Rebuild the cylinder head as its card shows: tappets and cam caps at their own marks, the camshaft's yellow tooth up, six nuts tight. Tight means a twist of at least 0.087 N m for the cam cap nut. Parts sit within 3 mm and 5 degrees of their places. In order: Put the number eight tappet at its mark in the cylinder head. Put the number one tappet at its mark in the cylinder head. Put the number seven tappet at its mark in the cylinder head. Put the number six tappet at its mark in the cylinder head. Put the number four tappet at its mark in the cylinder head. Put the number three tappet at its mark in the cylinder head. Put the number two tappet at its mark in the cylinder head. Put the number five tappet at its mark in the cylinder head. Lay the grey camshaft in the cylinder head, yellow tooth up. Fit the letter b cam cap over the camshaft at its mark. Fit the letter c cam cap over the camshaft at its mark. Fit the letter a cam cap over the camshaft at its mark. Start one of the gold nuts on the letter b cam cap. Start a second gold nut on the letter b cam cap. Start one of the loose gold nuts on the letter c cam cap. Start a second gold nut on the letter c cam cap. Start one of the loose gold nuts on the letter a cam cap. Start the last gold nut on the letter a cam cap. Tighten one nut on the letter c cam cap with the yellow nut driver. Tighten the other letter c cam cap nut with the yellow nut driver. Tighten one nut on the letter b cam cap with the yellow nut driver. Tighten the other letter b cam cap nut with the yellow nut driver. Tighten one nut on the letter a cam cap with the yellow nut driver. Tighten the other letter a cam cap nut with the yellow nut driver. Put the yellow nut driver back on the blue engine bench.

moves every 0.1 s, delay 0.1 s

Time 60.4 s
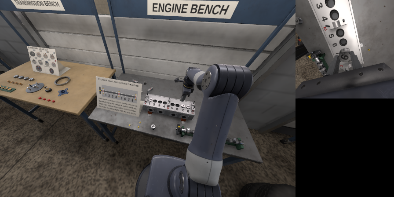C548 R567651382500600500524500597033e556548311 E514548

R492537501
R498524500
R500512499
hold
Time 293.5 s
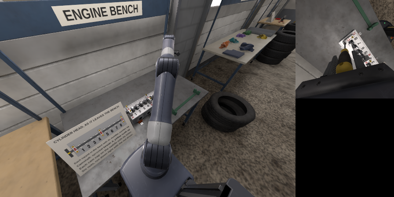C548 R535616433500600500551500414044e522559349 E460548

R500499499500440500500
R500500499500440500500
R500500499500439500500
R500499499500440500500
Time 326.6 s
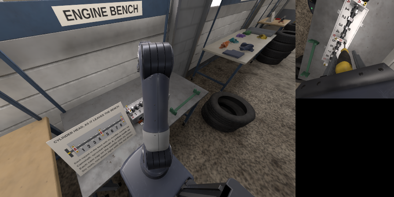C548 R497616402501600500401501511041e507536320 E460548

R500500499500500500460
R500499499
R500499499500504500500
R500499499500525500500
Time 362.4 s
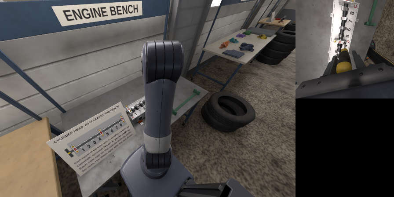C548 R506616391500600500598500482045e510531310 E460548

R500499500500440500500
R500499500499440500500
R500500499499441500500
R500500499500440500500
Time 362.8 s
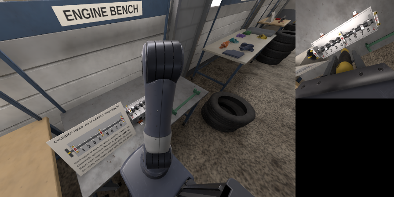C548 R506616391500600499583500556045e510531311 E460548

R500500499500440500500
R500499500500440500500
R500500500500439501500
R501500499500439501500
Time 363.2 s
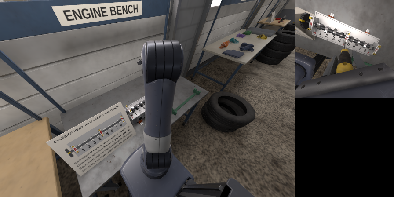C548 R506616391500600500508500600045e510531311 E460548

R501500499500440500500
R500499500500440500500
R500499500500453500500
R500500499500477500500
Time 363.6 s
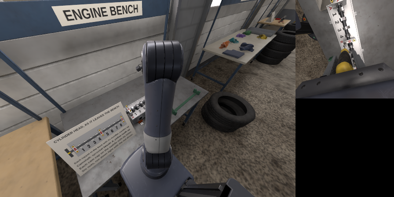C548 R506616391500600499425501566045e510532311 E460548

R500500499
hold
hold
R500499500501500500460
R500499500501500500460
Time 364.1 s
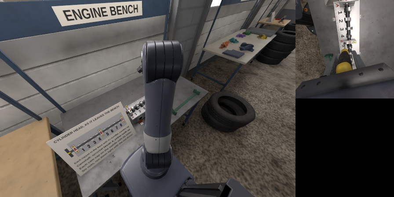C548 R506616391500600500422500562044e510531311 E460548

R500500499500500500460
R501500499500500500465
hold
hold
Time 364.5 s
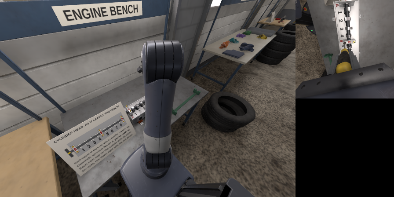C548 R506616391500600500421500562029e510531310 E460548

R500500500499513500500
R500500500499537500500
R500500499500555500500
R500500499500559500500
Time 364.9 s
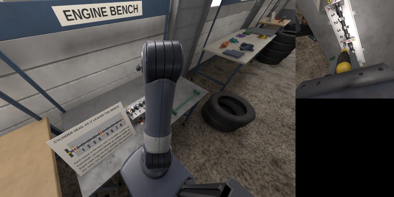C548 R506616391500600500448500586029e510531311 E460548

R500500499500560500500
R500500499500560500500
R500500499500560500500
R500500500499560500500
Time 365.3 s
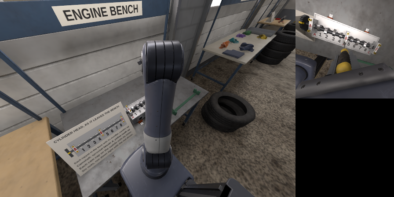C548 R506616391500600500535500594029e510531310 E460548

R500500500499560500500
R501500499500561500500
R501500499500561500500
R500500499500560500500
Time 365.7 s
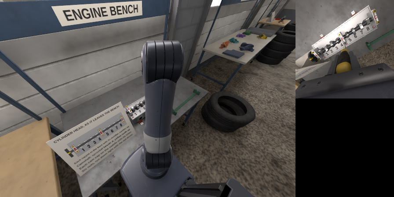C548 R506616391500600500598500521029e510531310 E460548

R500500499499561500500
R500500499500560500500
R500500499500559500500
R500500499499561500500
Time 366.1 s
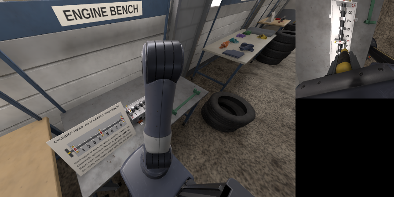C548 R506616391500600500577500436029e510531310 E460548

R500500499499560500500
R500500499500560500500
R500500499500559500500
R501500499499561500500
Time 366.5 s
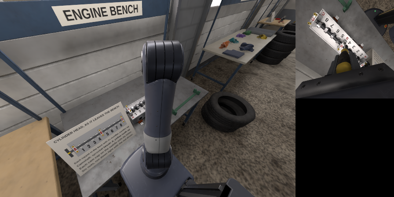C548 R506616391500600500498500400029e510531310 E460548

R501500499499551500500
R500500499500536500500
R500500499500521500500
R500500499499509500500
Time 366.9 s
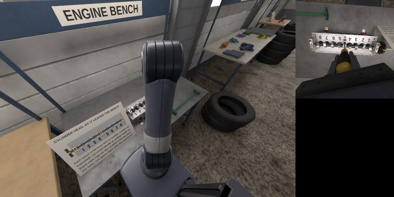C548 R506616391500600500446500416029e510531310 E460548

hold
hold
hold
R500500499499495500500
R500499499499489500500
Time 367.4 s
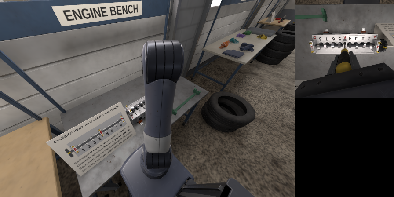C548 R506616391500600500447500415029e510531310 E460548

R500497499500491500500
R500493499
R500489499
R499488499499498500500
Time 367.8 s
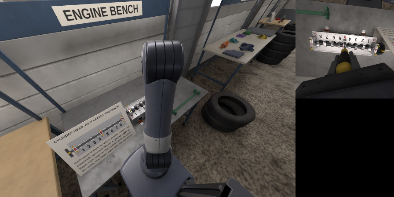C548 R506614391500600500454500411029e510531310 E460548

R496489495499486500500
R493491491499473501500
R490494486499460501500
R487497484499451501500
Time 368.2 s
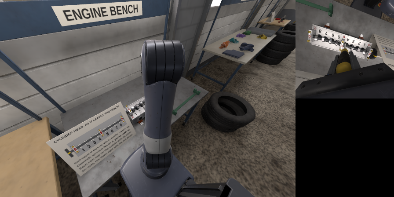C548 R503610387500600498489498401029e510530307 E460548

R486498483498446501500
R486498483497445500500
R487498483498446500500
R487498483498447500500
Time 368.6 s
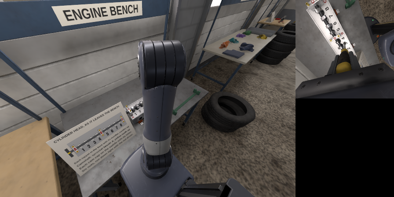C548 R497610380502600496564496424029e508529302 E460548

R487498483498447499500
R487498484498446499500
R487497483499445499500
R487497484500446499500
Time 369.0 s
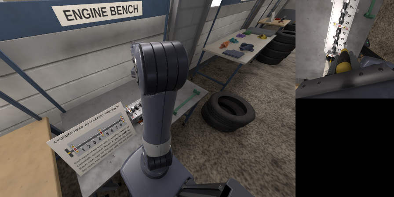C548 R492609374506600497599493484029e508528298 E460548

R487498484500447498500
R486498485500446498500
R486498485500447498500
R486498485500447499500
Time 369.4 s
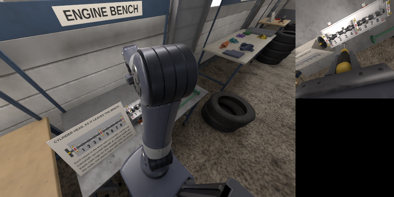C548 R486608367509600503580491559029e508527290 E460548

R486498485501446499500
R486498485501446499500
R485498485502446499500
R484498485502446500500
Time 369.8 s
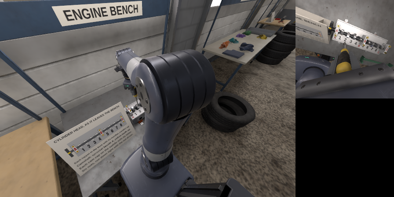C548 R480608361505599511512488599029e511526282 E460548

R484498484501447500500
R485499484501448500500
R489507488501460501500
R493515492501475501500
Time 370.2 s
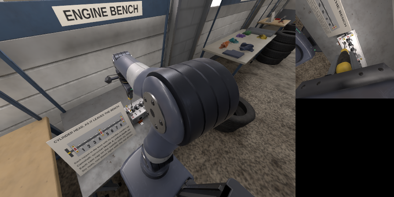C548 R473608354494599513436486576029e514526275 E460548

R497512497501488501500
hold
hold
hold
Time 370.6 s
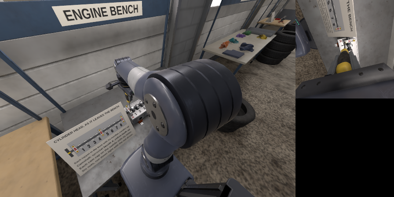C548 R472612353492599514429485569029e514526274 E460548

R500500500500500499500
hold
hold
R501499500
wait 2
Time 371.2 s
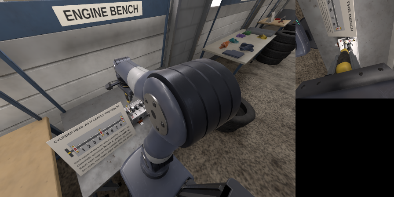C548 R472612353493599513429485569029e514526275 E460548

R500500501
hold
R501500501
hold
hold
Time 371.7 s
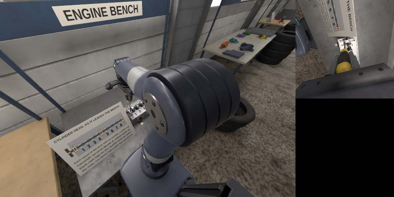C548 R472612353493599513429485569029e514526275 E460548

hold
R500500500
R499501500500499501500
R499502501
hold
R500501500
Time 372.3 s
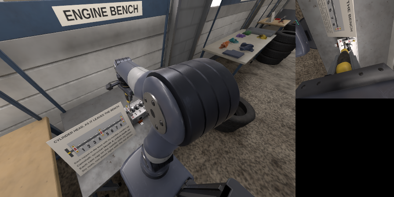C548 R471612353492599513428485568029e514526275 E460548

hold
R500501500
R500500500
hold
hold
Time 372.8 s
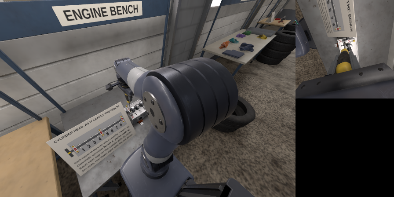C548 R471613353492599514428485568029e514526275 E460548

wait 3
R500500502
hold
R499500503
R499500502500501500500
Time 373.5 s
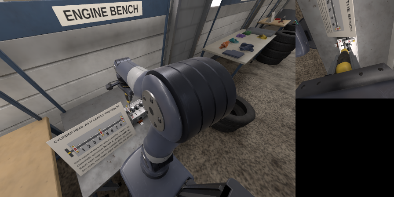C548 R471613354492599513428485568029e514526276 E460548

R499501501500507501500
R500501500500510502500
R500501501501494500500
R500501501502480498500
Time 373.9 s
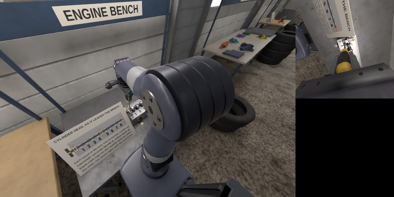C548 R471613354492599513430485570029e513526276 E460548

R500502501500498500500
R500502500498523504500
R500502500499522504500
hold
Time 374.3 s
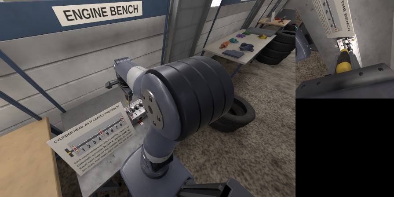C548 R471613354492599514440484578029e513526276 E460548

hold
hold
R498496500
R496491498
R494490496
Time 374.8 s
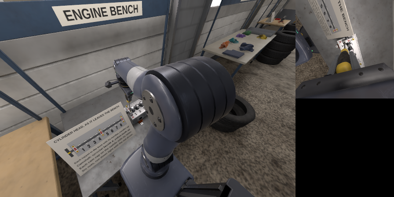C548 R471612354492599514441484579029e514526276 E460548

R494492495
R495496496
R497498498
hold
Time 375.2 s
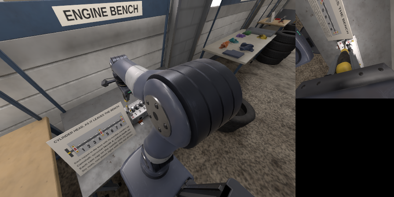C548 R468609352492599514441484579029e515526274 E460548

hold
hold
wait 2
R502496500500489498500
R503494501500476496500
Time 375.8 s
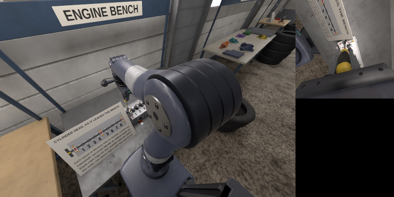C548 R468609352492599513436485575029e515526275 E460548

R503495501501464494500
R503497502502456492500
R504498502504454492500
R504500502504456494500
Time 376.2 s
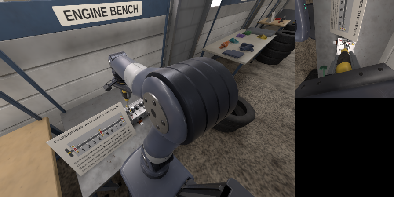C548 R469607352495599512406491533029e514526275 E460548

R503508502504467496500
R502515502503479497500
R501511501501490499500
R500504500500497500500
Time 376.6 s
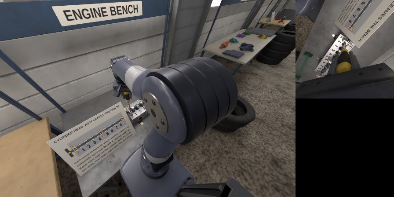C548 R470612353495599514401496490029e514526276 E460548

hold
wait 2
R501499500
R502500500
R502501500
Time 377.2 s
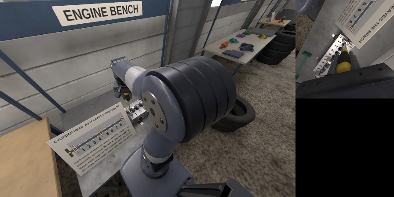C548 R470612353494599514401496490029e514526276 E460548

R501501500
R500501500
R500501500
R501501500
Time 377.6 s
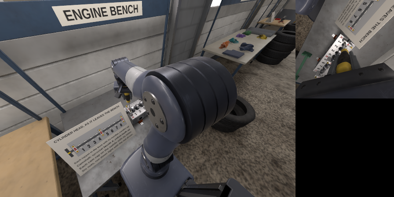C548 R470612353494599514401496490029e514526276 E460548

R501501500
R500501500
R500501500
R501500500
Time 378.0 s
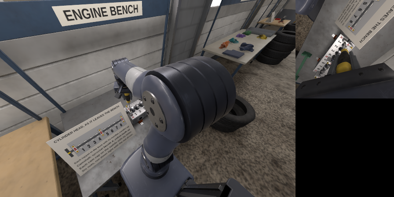C548 R470613353495599514401496490029e514526276 E460548

hold
hold
R500499500
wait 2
R500500501
R500500503
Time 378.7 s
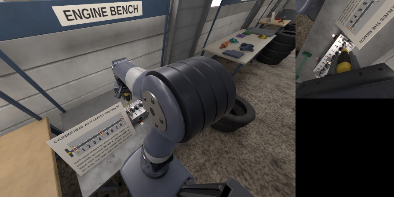C548 R470613353494599514401496490029e514526276 E460548

R500500503
R499500502
R500500501500507501500
R500500501500510502500
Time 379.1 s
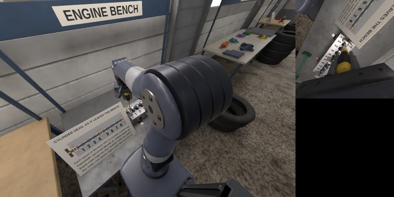C548 R470613354495599514401496490029e513526277 E460548

R500500501501494499500
R500501500502480497500
R500501500501498500500
R501500500500523504500
